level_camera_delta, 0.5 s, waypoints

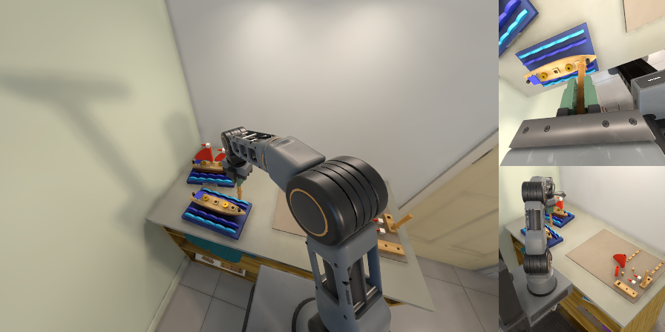R -42 494 409, 0 100 0, 87 -1 -49, 11. Base. Camera 1556, 0 71 70, 100 0 0

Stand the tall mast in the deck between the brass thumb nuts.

R392519506501483501489 B500500500
